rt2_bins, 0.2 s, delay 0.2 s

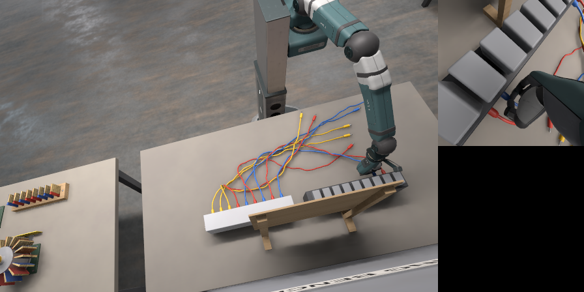R 204 -622 864, 61 -5 -79, -79 -2 -61, 0, tips 17 43 106, 18 57 107, 7 45 63. Base. Camera -331 -909 2004, -9 45 -89, 97 -16 -18

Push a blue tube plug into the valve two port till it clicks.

0 128 129 128 128 128 128 255 128 128 128 128 128 128 128 128 128 128 128 128
